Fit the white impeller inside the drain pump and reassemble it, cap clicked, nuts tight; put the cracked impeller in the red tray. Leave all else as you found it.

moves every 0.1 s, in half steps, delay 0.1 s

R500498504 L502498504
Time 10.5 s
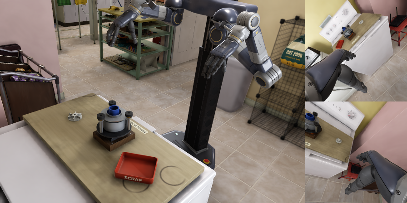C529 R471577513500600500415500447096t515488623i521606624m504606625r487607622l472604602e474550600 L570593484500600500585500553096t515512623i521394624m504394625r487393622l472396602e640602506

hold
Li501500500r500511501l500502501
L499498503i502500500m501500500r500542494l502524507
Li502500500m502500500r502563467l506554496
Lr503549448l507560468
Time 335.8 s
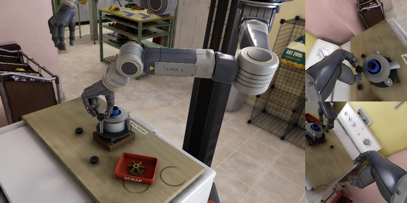C529 R420573478500600500470500405045t515517624i523577625m506577625r490540566l478539559e454530576 L465604407500600499594500466025t515474624i524434626m506434625r490457556l478459551e565549384

L503498503503428500500t500501500m500498500r500501504l501502505e503478494
L503498500500428500500r500501503l501501504
L503498500500428500500r500501506l501500506
L501498501500420500500
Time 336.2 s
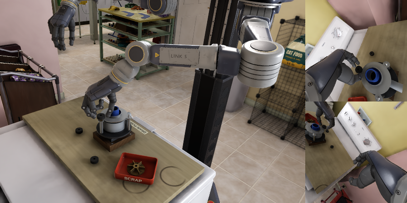C529 R420573478500600500470500405045t515517624i523577625m506577625r490540566l478539559e454530576 L465604408500600500598500519028t515475624i523431626m506433625r490459561l479461556e564545383

L501500501500414500500m500499500r500501504
L500500500500406500500r500500502e431506530
L501500499500396500500l500500501
L501500499499390499500e410510554
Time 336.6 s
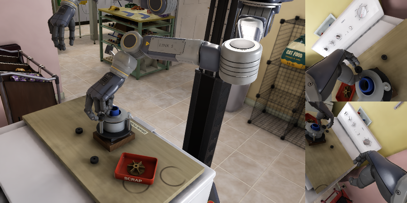C529 R420573478500600500470500405045t515517624i523577625m506577625r490540566l478539559e454530576 L465604408500600500562500579028t515475624i523431626m506432625r490460565l479461559e550547389

L503504500499390499500
L504504501499390499500e414512572
L504504501501392499500
L506502503501424499500
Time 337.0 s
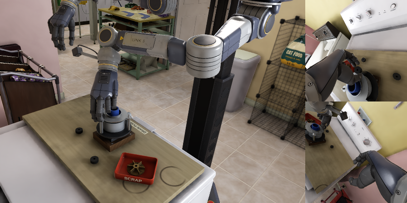C529 R420573478500600500470500405045t515517624i523577625m506577625r490540566l478539559e454530576 L464605407500600500483500599028t515475624i523431626m506432625r490460566l479461560e532550404

L507502501500468497500
hold
hold
L504498501499502501500t500499500i500504499
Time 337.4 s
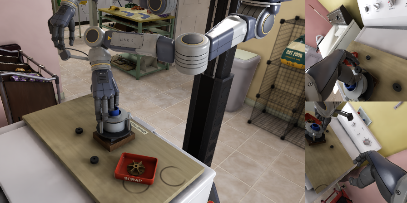C529 R420573478500600500470500405045t515517624i523577625m506577625r490540566l478539559e454530576 L465605408501600500470500595028t515475624i523431626m506432625r490460566l479461560e530551407

L501498501499512501500t500496500i500507499m500504500
L503500500500550500500i500506500m500504501e530492465
L504500499503588500500t500496500i500504500
L507498499503604500500t499499500i500503500m500504500e575488430
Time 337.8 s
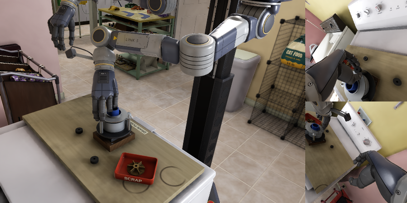C529 R420573478500600500470500405045t515517624i523577625m506577625r490540566l478539559e454530576 L464605408501600500505500600021t516472624i524437626m506435625r490460566l479461560e536549400

L506498500500608500500t499498499i500502499m500501499
L506500500500610500500t499494498i500503499m500502499r500500499l500500498e586488442
L506500500501608501500t500490497i499505498m500503498r500500497
L504498499501600501500l501500497e576490463
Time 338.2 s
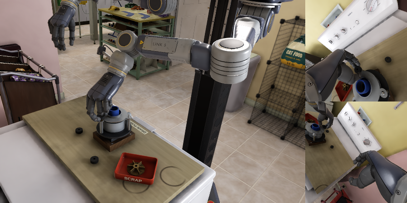C529 R420573478500600500470500405045t515517624i523577625m506577625r490540566l478539559e454530576 L465605408501600500577499564019t516470624i524438625m506436625r490460564l478461558e555547387

L504498499501592501500m500504499r500500497e558474473
L504498499501584501500r500500497l501499498
L504498499501574501500t499493499i499506499r500500497l501500498
L503496497501568501500r500500497l500500498e514508497
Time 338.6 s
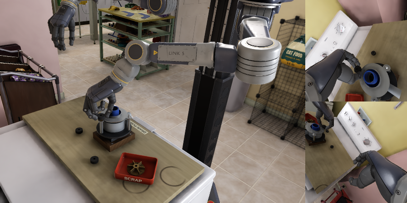C529 R420573478500600500470500405045t515517624i523577625m506577625r490540566l478539559e454530576 L465605408501600499600499504018t516470624i524437625m506436625r490460561l479460555e565544383

L503496497501568501500
L503498497501570501500i499506498r500499497l500500498
L503498497501572501500
L503498497501578501500l500499498
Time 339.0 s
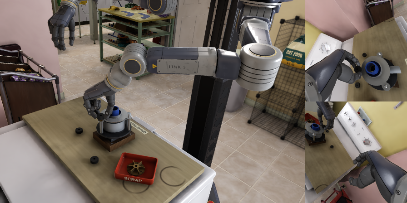C529 R420573478500600500470500405045t515517624i523577625m506577625r490540566l478539559e454530576 L465605408500600499588500453018t516470624i524438626m506436625r490459558l479460553e564550384

L503498497500590500500
L503498497500598500500r499499499l500499499
L503498497501594499500
L503498497501588499500
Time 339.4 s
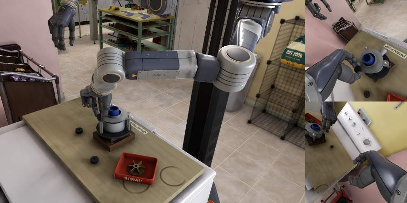C529 R420573478500600500470500405045t515517624i523577625m506577625r490540566l478539559e454530576 L465605408500600499537500407018t516470624i524437626m506436625r490458557l478459552e547552392

L503498500501562499500t500493498r500498499l500499499
L504496501501526499500
L506496500500506500500
Lt500494498
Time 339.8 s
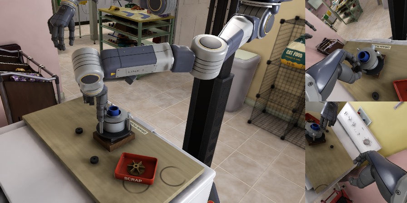C529 R420573478500600500470500405045t515517624i523577625m506577625r490540566l478539559e454530576 L465605408500600500510500400018t516470624i524437625m506436625r490457556l478458551e538549399

Lt500496499i499505499m500503499
L503498500500498500500t500498500i500502500m500501500
L503498500500494500500t501500500i500499500m500500499
L503498500500468500500t500501500i500498500m500498500e534504474
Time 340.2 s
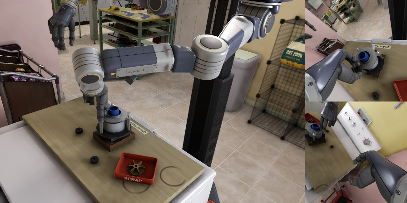C529 R420573478500600500470500405045t515517624i523577625m506577625r490540566l478539559e454530576 L465605408500600500512500401020t516471624i524437626m506435626r490457556l478458551e538549398

L504496499500434500500t500503500i500497500m500497500
L506496500500414500500t500503500i500497500m500496500
L504494501501408501500t500502500m500498500e588512457
R504498501 L503494503501408501500m500499500
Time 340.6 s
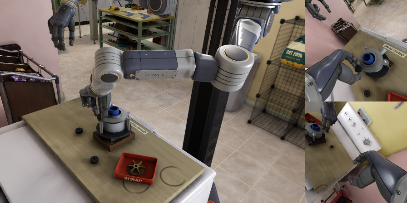C529 R420573478500600500470500405045t515517624i523577625m506577625r490540566l478539559e454530576 L465605407500600499565499424027t516474624i524433626m506432625r490457556l478458551e557552388

L503494503501414501500e556484474
L501496504501422501500
L503496503500428500500e520478489
L501498501500428500500i500499500r500501502l500501501
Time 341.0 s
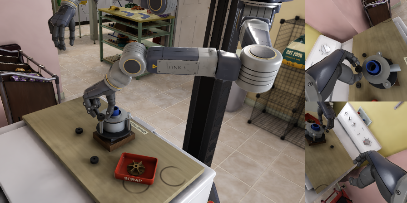C529 R420573478500600500470500405045t515517624i523577625m506577625r490540566l478539559e454530576 L465604407500600499597499475027t516474624i524433626m506432625r490457556l478458551e566548383

L501498501501428501500r500502504l500502504
L503496503501428501500t499501500r500503505l501503504
L501498501500422500500r500501506l501501505
L500500500500416500500e449496517
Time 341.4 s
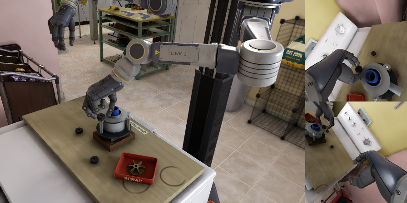C529 R420573478500600500470500405045t515517624i523577625m506577625r490540566l478539559e454530576 L465604408500600500595500530028t515474624i524432626m506432625r490460561l478461555e563545384

L501500499500408500500r500499503l500500503
L501500499500400500500r500500502e420508539
L503504500500392500500l500500502
L503502500499390499500r500501501l501500501e407514563
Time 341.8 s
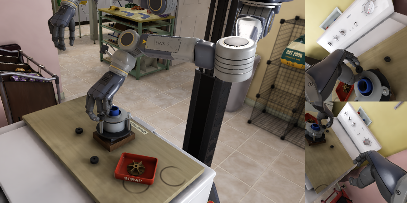C529 R420573478500600500470500405045t515517624i523577625m506577625r490540566l478539559e454530576 L465604407500600500550500587028t515475624i524432626m506432625r490459565l478461559e547547391

L503502500499390499500r500501501l501500501
L504504501501390499500e421514574
L506504503501410499500
L506500503499454499500
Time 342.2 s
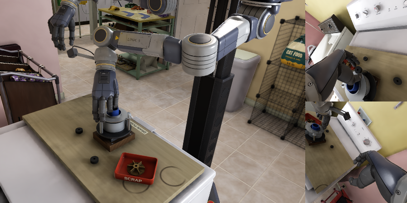C529 R420573478500600500470500405045t515517624i523577625m506577625r490540566l478539559e454530576 L465605408500600500481500598028t515475624i524432626m506432625r490460566l479461559e534549403

hold
hold
hold
L503500500500504500500t500495500i499507499m500505500
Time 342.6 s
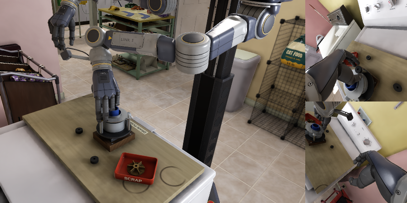C529 R420573478500600500470500405045t515517624i523577625m506577625r490540566l478539559e454530576 L465605408500600500469501595028t515475624i524432626m506432625r490460566l479461560e530550407

L501500501500512500500
L501498499501548501500t500495500i500506500m500505500e528492466
L503498497501588501500t500499500i500501500m500501500
L504498499500606500500t501495499i499502499m500501499r500500499l500500499e573486432
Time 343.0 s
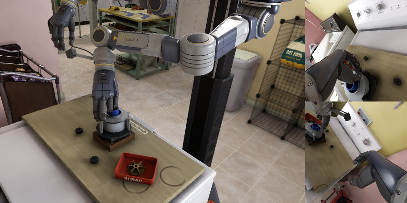C529 R420573478500600500470500405045t515517624i523577625m506577625r490540566l478539559e454530576 L465605408500600500506500600020t515472625i524437626m506437626r490460566l479461560e537549400

L506500500500608500500t501492498i499502499m500502499r500500497l500500497
L506500500500608500500i499503499m500502499l501500497e585486443
L503498500500606500500t499492498i500504499m500503499r500500497
L503498500501600501500i500505499r500500497l501499498e575490464
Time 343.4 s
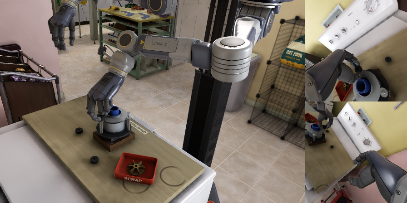C529 R420573478500600500470500405045t515517624i523577625m506577625r490540566l478539559e454530576 L465605408501600499577500564019t516470624i524436625m506437625r490460563l479461557e555546387

L503498500503592500500t499491497i499507498m500505498l500500498e561478473
L504498499501584501500r500500497l500500498
L504498499501574501500t500492498l500500498e530496490
L503498500501568501500r500499497l500499498
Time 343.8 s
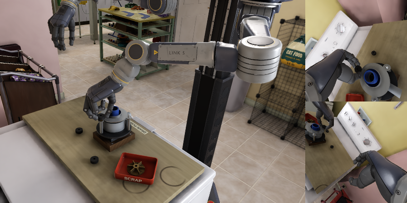C529 R420573478500600500470500405045t515517624i523577625m506577625r490540566l478539559e454530576 L465605408500600499600500504018t515469624i524437625m507437625r490460559l479460554e565543383

L503498500501566501500
L504498499503568500500
L503498500500570500500r500499499l500499498
L503496500500576500500
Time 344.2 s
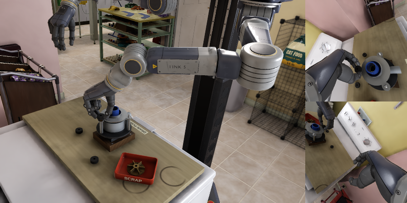C529 R420573478500600500470500405045t515517624i523577625m506577625r490540566l478539559e454530576 L465605408500600499589500454018t515470624i524437625m507437625r490459557l478459552e564549384

L501496499500588500500e435538534
L503498500500598500500r499499499l500499500
L504500499500596500500
L503498500500590500500
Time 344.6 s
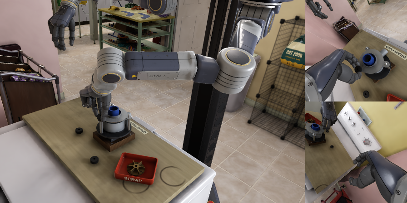C529 R420573478500600500470500405045t515517624i523577625m506577625r490540566l478539559e454530576 L465605408500600500539500408018t515470624i524437625m507437625r490458556l478458551e547553393

L504498501500564500500
L504496501500528500500
L506496500499508501500
hold
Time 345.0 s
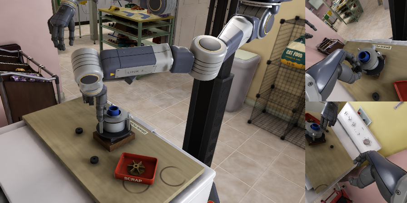C529 R420573478500600500470500405045t515517624i523577625m506577625r490540566l478539559e454530576 L465605408500600500510500400018t515470624i523438625m507437625r490458556l478458551e538550399

Li500505499m500503499r500499500
L506498500500498500500t500496499i500502500m500502500
L504498501500496500500t500501500i499500500m500500499r500501500
L503498500500472500500t500502500i499498500m500499500r500501500
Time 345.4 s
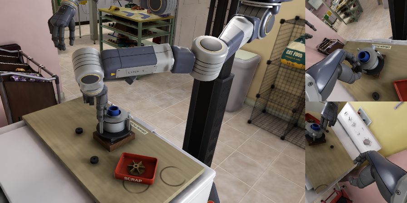C529 R420573478500600500470500405045t515517624i523577625m506577625r490540566l478539559e454530576 L465605408500600500511500401020t514471624i524437626m507437625r490457556l478458551e538550399

L504498499500438500500t500502500i500497500m500497500e571518454
L507496499500414500500t500503500i500496500m500496500
L506494500500404500500t500502500
L503494500501404501500e579506466
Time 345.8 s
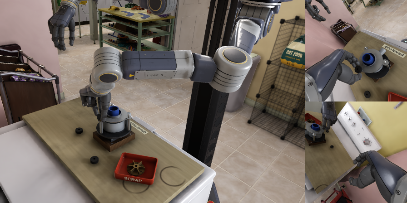C529 R420573478500600500470500405045t515517624i523577625m506577625r490540566l478539559e454530576 L465605407500600499565499424027t514474624i523433626m507433625r490458556l478458551e556555389

L503494503501410501500r500500501l500501501
L501496504500418500500r500501502
L500496503501422501500l501501502
L501498501501424501500t501500500r500500502l501502503e508486494
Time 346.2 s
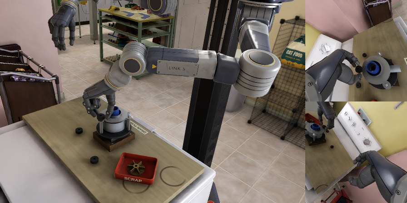C529 R420573478500600500470500405045t515517624i523577625m506577625r490540566l478539559e454530576 L465604408500600499597500477027t514475624i523433626m507433625r490459558l478459552e566551384

L504498501500426500500i500499500m500499501r500499504l501502503
L504498501500426500500r500500504l501502503
L501498501500418500500r500500504l501501503
L500500500500410500500r500500502e442504521
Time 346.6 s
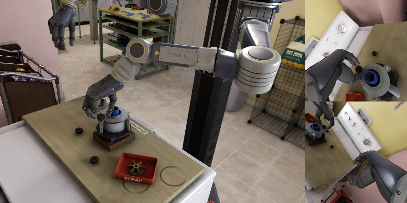C529 R420573478500600500470500405045t515517624i523577625m506577625r490540566l478539559e454530576 L465604408500600500594500535028t515475624i523432626m507432626r490459563l479462557e563551385

L500500500500402500500r500500502l500500502
L501502499500394500500r500500502e415506543
L501502499499390499500l500500501
L503502497499390499500r500501501l500499501
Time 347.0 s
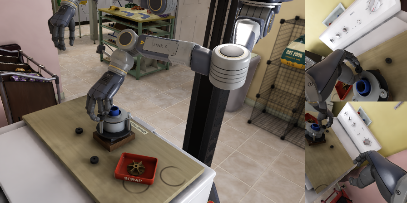C529 R420573478500600500470500405045t515517624i523577625m506577625r490540566l478539559e454530576 L465604408500600500542500591028t515475624i523432626m507432626r490459565l479462559e546552394

L504504501499390499500r500501501e414508572
L504504501499394499500
L504500501500428500500
L507500501501472499500
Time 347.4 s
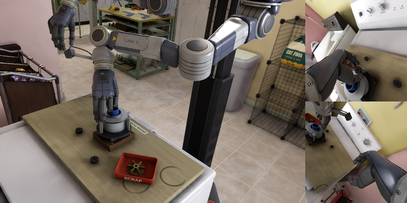C529 R420573478500600500470500405045t515517624i523577625m506577625r490540566l478539559e454530576 L464605408500600500472500596028t515475624i523432626m507432626r490460566l478461559e531554407

hold
L506498500500500500500
hold
Lt500498500i500503500m500503500
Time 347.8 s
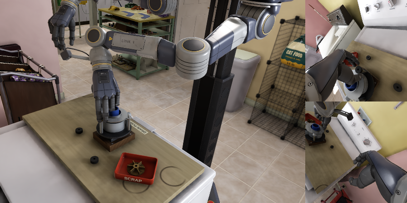C529 R420573478500600500470500404045t515517624i523577625m506577625r490540566l478539559e454530576 L465605408500600500470500595028t515475624i523432626m507432626r490460566l478461559e530554408

L501500501500502500500t500495500i500506500m500506500
L503500500500506500500m500506500
L504498499500540500500t500496500i500505500m500505500e523494472
L504498499501582501500i500502499m500501499
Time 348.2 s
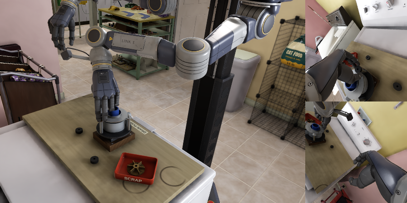C529 R420573478500600500470500405045t515517624i523577625m506577625r490540566l478539559e454530576 L465605408501600500483501598020t515471625i524436626m507437626r490460566l478461559e532553405

L504500499501604501500t500493498i500504498m500503498r500500498l501500499e575494430
L504500499500608500500t501489497i499504498m500504498r500500497l501500497
L503498500500608500500r500500497e587492440
L503498500501608501500t500490497i499506499m499505498r500500497l501500497e589488447
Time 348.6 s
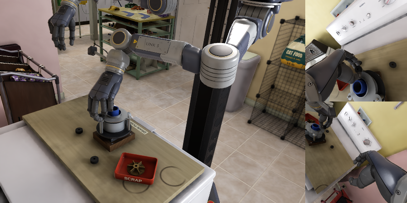C529 R420573478500600500470500405045t515517624i523577625m506577625r490540566l478539559e454530576 L465605408501600500559500580018t516470624i523437625m507438625r490460563l479461557e550552391

L503498500501602501500r500500497
L504498501501592501500r500500497l500500498e562482471
L504498501501586501500r500500497l500500498e542476480
L503498500501578501500
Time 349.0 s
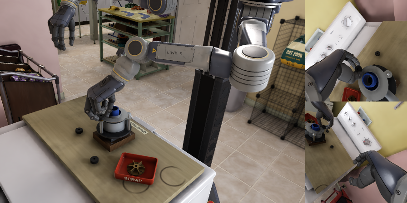C529 R420573478500600500470500405045t515517624i523577625m506577625r490540566l478539559e454530576 L465605408501600499598499520018t516469624i524437626m506437625r490460560l479461554e564548384

L503498500501574501500r500499497l500499498
L503498500501572501500
L503498500501572501500
L503498500500572500500t499491498r499499499l500499499
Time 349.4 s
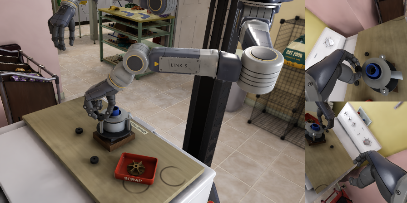C529 R420573478500600500470500405045t515517624i523577625m506577625r490540566l478539559e454530576 L465605408500600500594500466018t516470624i524437626m506437625r490459557l479460552e566552384

L503498500500578500500e456514519
L504498499500588500500
L504498499500594500500r500498499l500499499
L504498499500594500500
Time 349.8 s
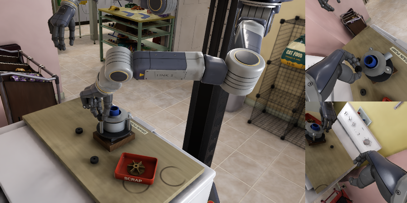C529 R420573478500600500470500405045t515517624i523577625m506577625r490540566l478539559e454530576 L465605408500600500554500416018t515470624i524437626m506437625r490458556l478458551e553553390

L504498499499590501500
L506498500499564501500
L506498500500528500500
hold
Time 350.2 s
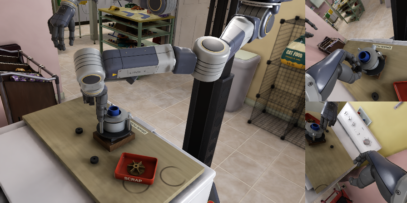C529 R420573478500600500470500405045t515517624i523577625m506577625r490540566l478539559e454530576 L465605408500600501511501401018t515470624i524437626m506438625r490457556l478458551e538550399

hold
hold
hold
Lt501493498i499504499m500503499e496492501
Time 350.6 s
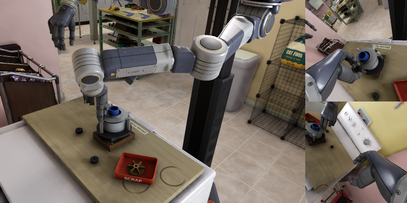C529 R420573478500600500470500405045t515517624i523577625m506577625r490540566l478539559e454530576 L465605408500600500510500401018t514470624i524437626m506437625r490457556l478458551e538550399

L506498500500490500500t500498500i500501500m500501500
L504498499499458501500t500501500i500499500m500499500
L504496499499426501500t500502500i500498500m500498500e580520447
L506494500500410500500t500503500i500497500m500497500
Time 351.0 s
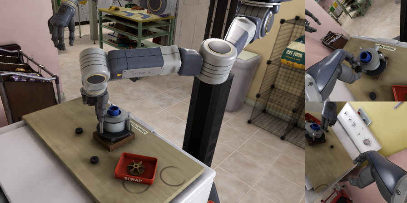C529 R420573478500600500470500405045t515517624i523577625m506577625r490540566l478539559e454530576 L465605408500600499539499408021t514471624i524435626m506435626r490457556l478458551e548551392

L506496500501406501500t500504500i500497500m500497500
L501494501501410501500i500497500m500498499e572498470
L500496503501418501500
L501496501501426501500r500501501l500500501
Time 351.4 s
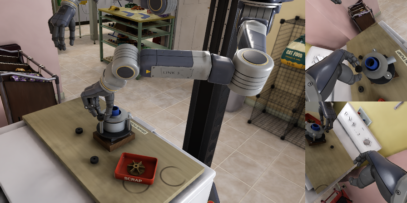C529 R420573478500600500470500405045t515517624i523577625m506577625r490540566l478539559e454530576 L465604407500600499588500453028t514475624i524432626m506432625r490457556l478458551e564551385

L504496501500430500500t501500500r500502504l500502504
L504498501500430500500i500500499l501503504
L501498501500430500500r500501506l501501503
L501498501500428500500
